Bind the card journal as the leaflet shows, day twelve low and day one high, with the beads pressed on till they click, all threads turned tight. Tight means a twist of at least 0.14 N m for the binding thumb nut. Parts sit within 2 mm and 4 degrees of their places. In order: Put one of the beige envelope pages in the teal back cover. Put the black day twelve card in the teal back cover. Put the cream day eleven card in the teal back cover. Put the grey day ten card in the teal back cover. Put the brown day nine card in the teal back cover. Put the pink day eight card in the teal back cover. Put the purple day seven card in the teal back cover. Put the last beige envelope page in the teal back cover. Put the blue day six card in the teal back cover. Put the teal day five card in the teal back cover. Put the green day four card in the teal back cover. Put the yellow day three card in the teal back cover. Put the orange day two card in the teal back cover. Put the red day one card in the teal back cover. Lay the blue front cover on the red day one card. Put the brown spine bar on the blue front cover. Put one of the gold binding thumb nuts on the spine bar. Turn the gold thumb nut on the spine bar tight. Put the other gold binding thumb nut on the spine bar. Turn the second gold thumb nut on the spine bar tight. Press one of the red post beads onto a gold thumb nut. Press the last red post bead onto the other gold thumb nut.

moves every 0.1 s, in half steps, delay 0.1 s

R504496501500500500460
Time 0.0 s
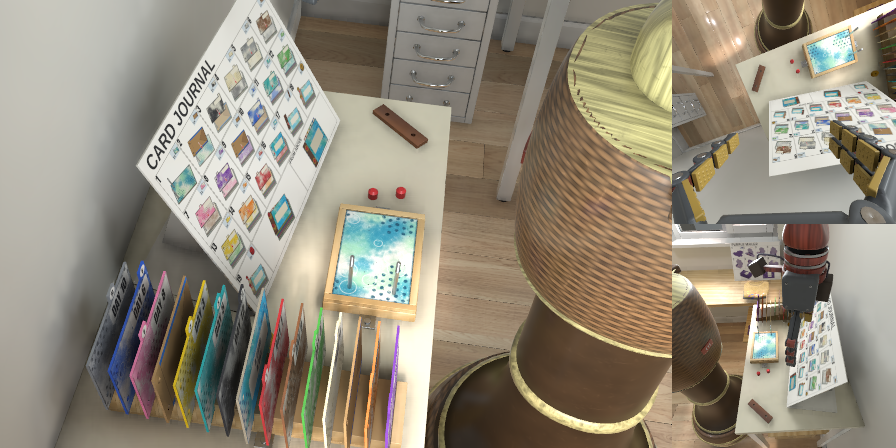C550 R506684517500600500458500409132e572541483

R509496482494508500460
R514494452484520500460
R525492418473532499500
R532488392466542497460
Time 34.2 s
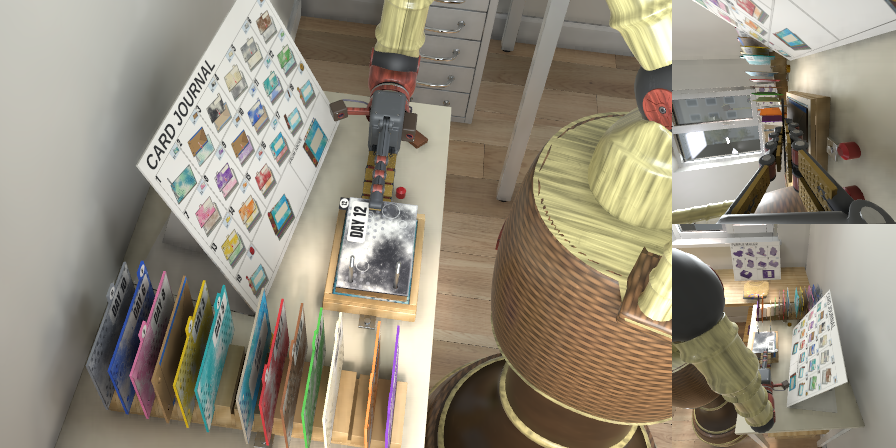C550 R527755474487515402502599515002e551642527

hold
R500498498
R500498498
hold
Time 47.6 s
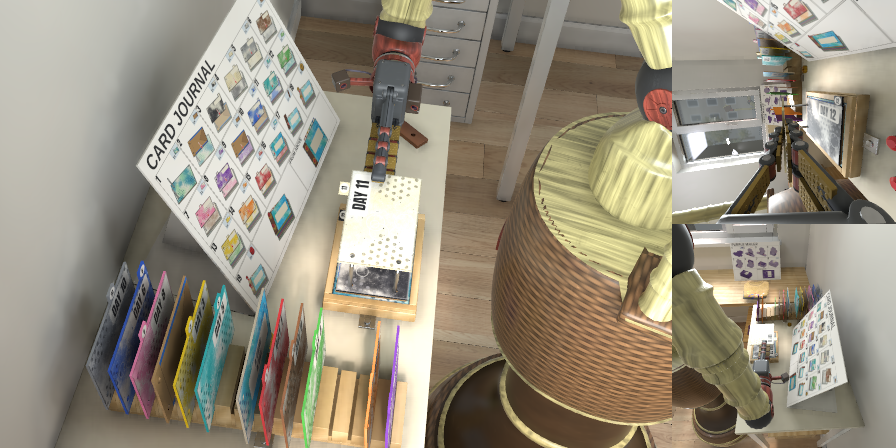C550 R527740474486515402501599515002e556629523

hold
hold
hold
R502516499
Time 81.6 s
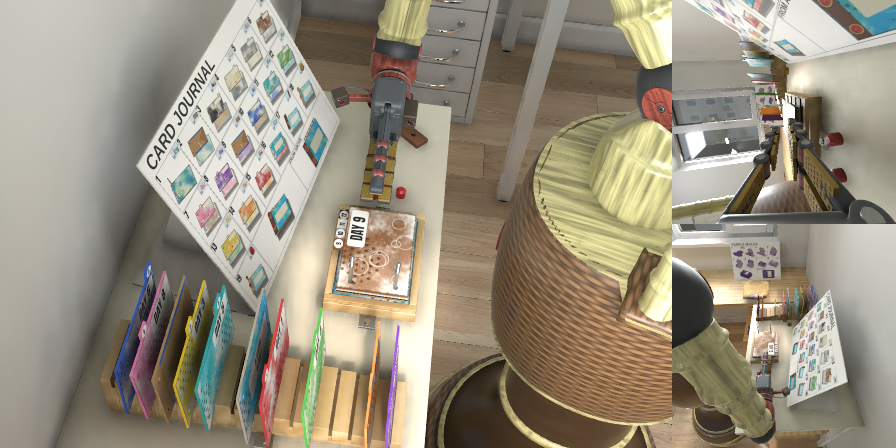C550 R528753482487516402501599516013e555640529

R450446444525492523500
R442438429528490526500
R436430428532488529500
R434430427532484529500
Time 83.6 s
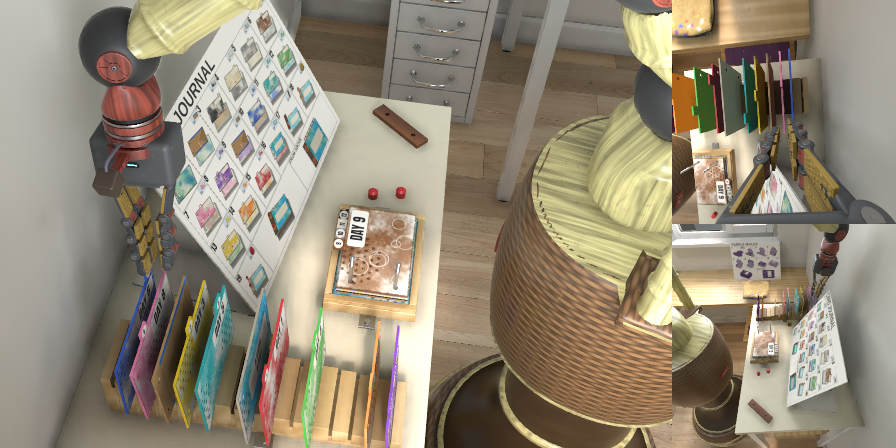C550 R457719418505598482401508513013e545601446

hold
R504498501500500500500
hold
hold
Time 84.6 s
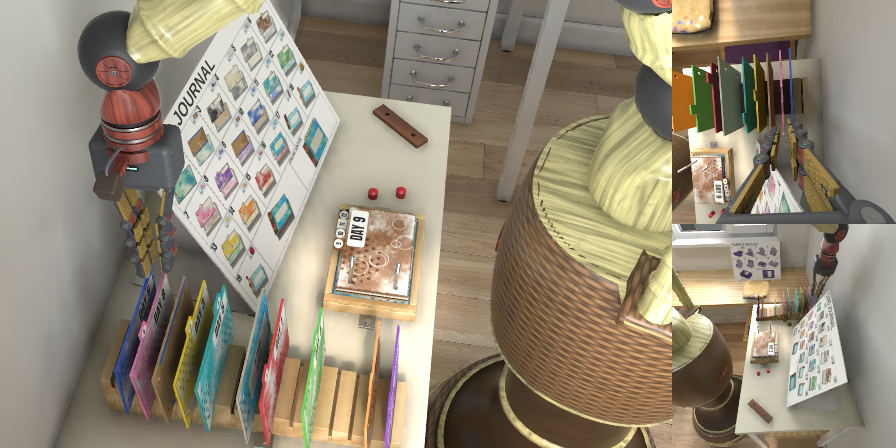C550 R457719418505598482401508513013e545601446

R485454496523498506500
R488464497524498504500
R492480500516498502500
R498502501508500502500
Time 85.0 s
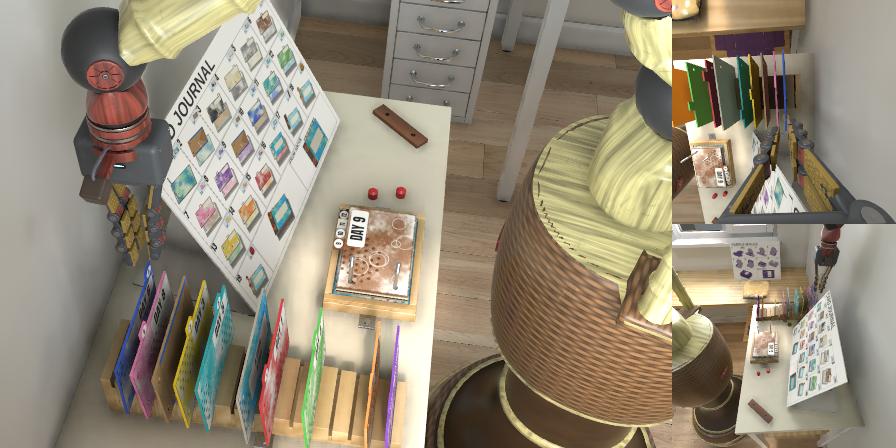C550 R454711418502600497401503513013e546601441

R501526502
R506546501
R506546500
R504532499
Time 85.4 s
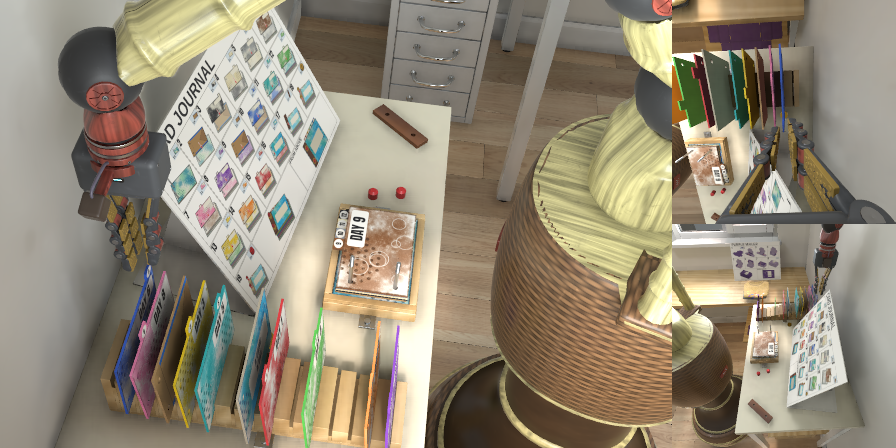C550 R453718418502600499401502513013e544603440

R504516501
R503506503
R499500504
R493496502
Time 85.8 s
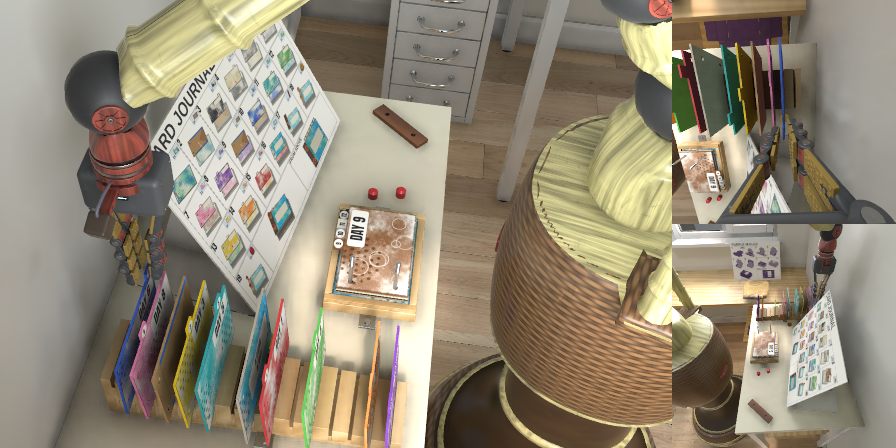C550 R453723418502600499401502513013e543605440

R489496501
R489494501
R495488503
R501478502
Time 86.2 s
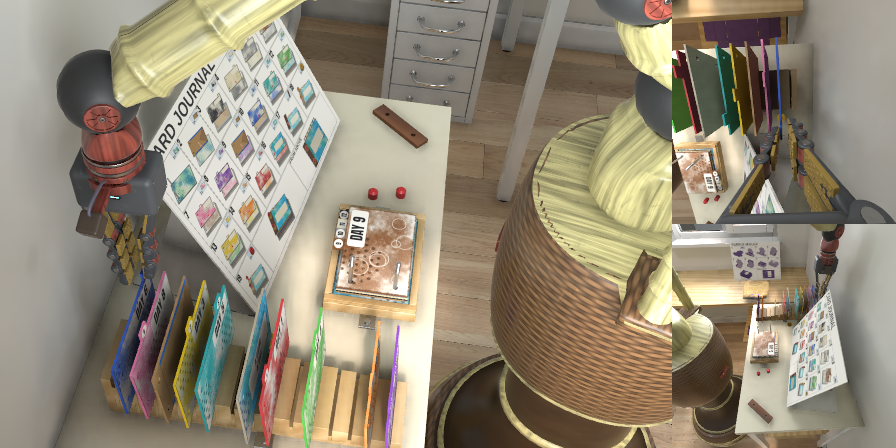C550 R451722418502600499401502513013e542606440

R504458501
R506448501498500500500
R520468503488500497500
R532500504476500496500
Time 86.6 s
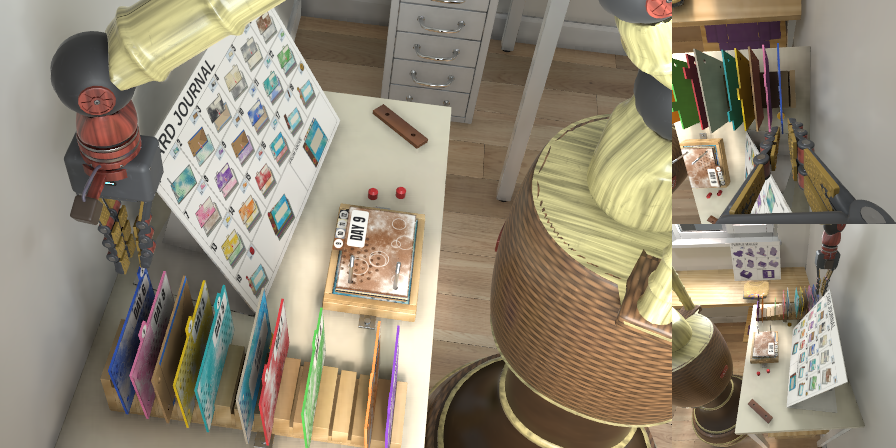C550 R451715418502600498401502513013e545602442

R534522503474502495500
R526522503480502497500
R515514500488500497500
hold
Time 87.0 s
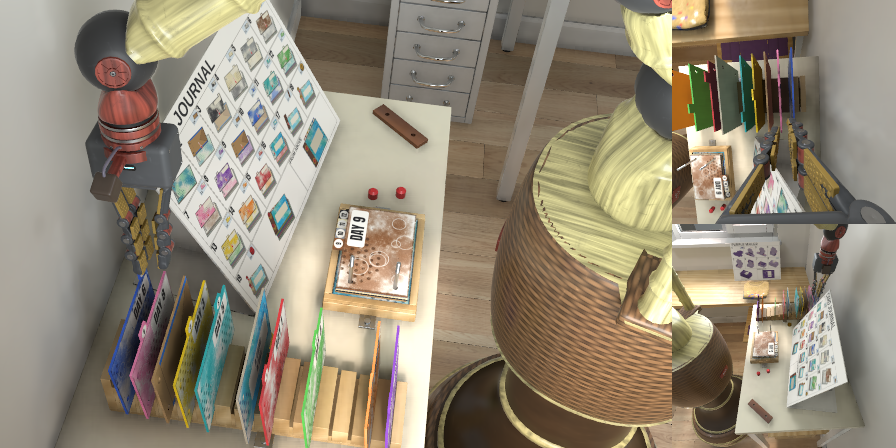C550 R457719418504598482401507513013e546601446

hold
hold
hold
hold
R505496503
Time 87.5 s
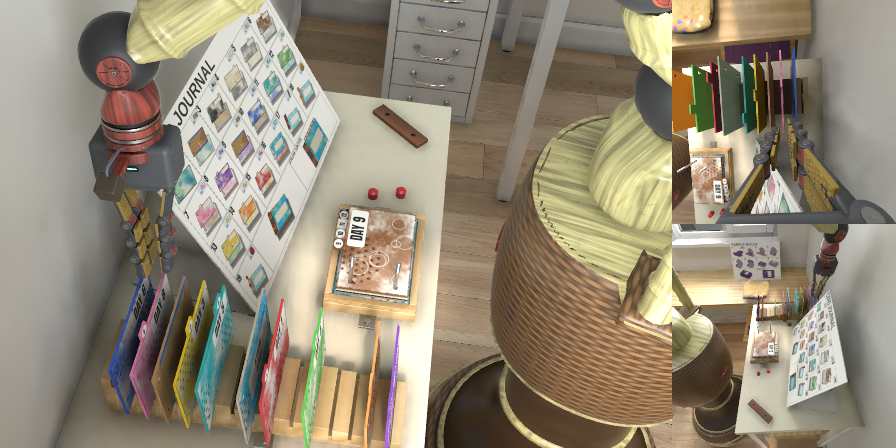C550 R457719418505598482401508513013e545601446

R505496503
R505496503
hold
hold
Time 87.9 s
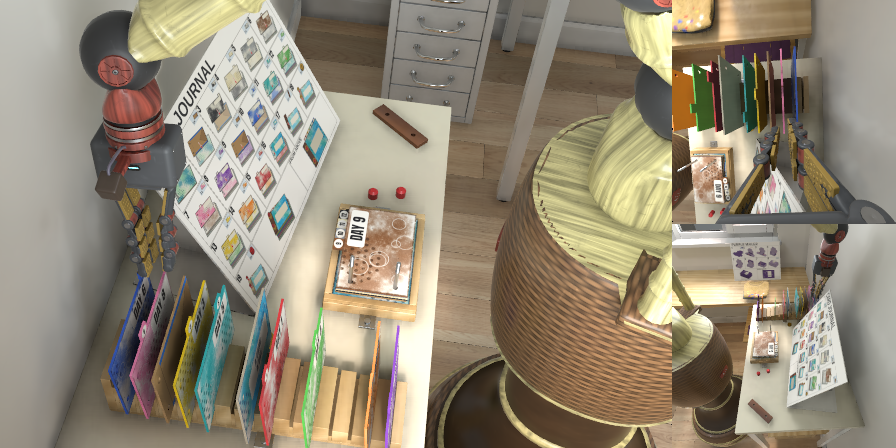C550 R457719419505598482401508513013e546601446

R505512497
R506528493
R506540491
R504540491
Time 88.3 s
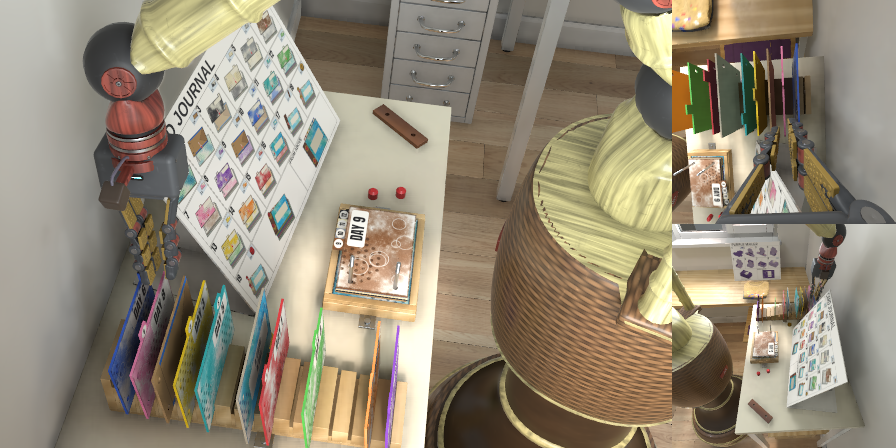C550 R458725417505598482401508513013e544603446

R505530495
R505514497
R504502501
R504498501
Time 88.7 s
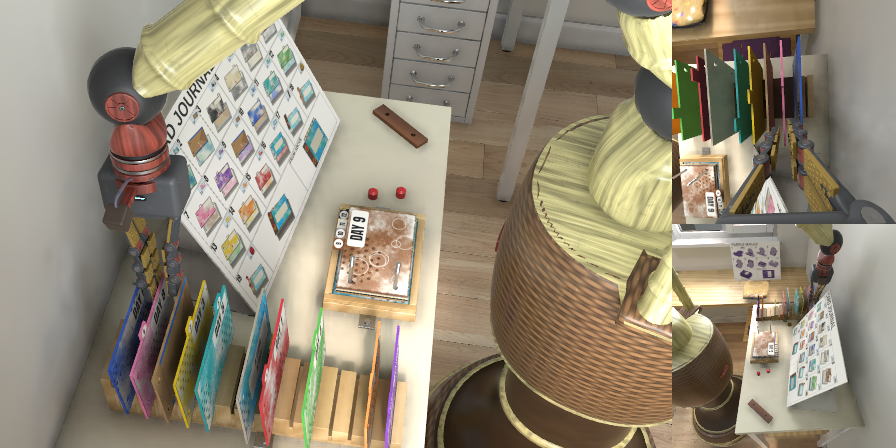C550 R458729416505598482401508513013e542605445

hold
R502496500500500500487
hold
hold
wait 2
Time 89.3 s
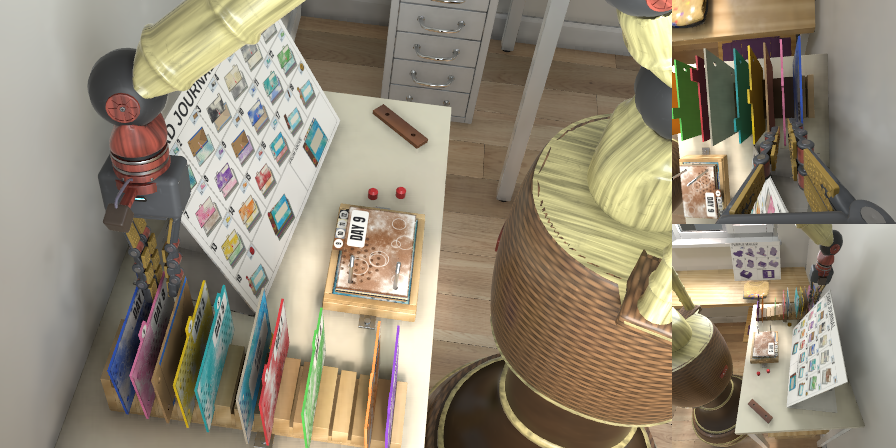C550 R458730416505598482401508513009e542605445

hold
hold
hold
hold
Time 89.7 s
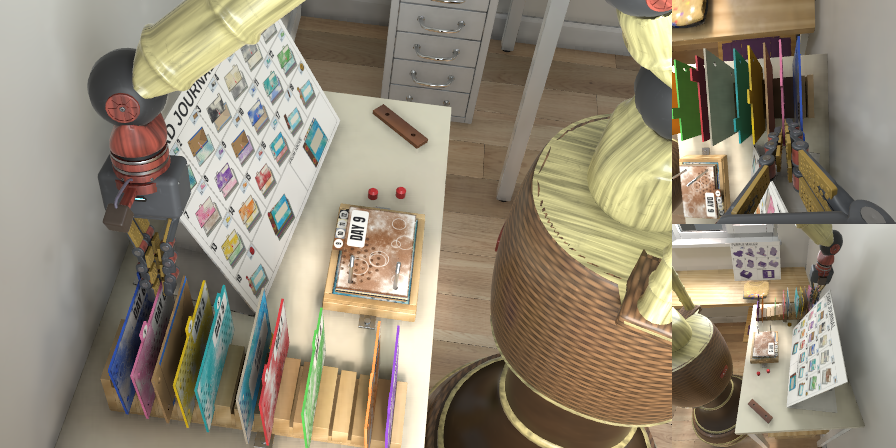C550 R458730416505598482401508513002e542605445

hold
R502472507
R501446513500500502500
R503412521
R509396529501500502500
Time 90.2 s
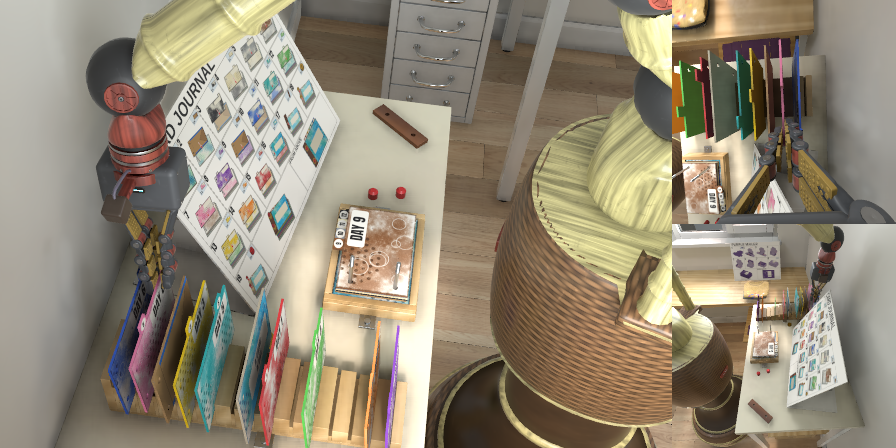C550 R458723418504598481401507513002e546601447

R518386536501500504500
R529394540501500504500
R552422548
R574454556500500500500
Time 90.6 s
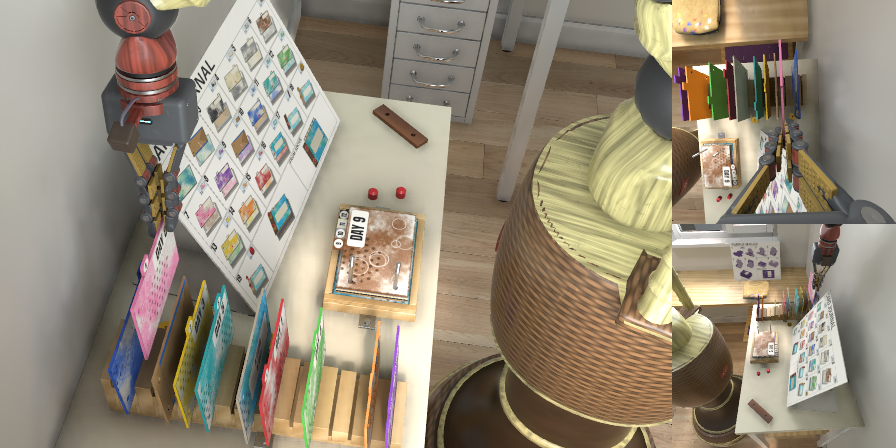C550 R462701425501598482401503513002e559590451

R595486564
R608502569
R615512569
R615516569502500500500
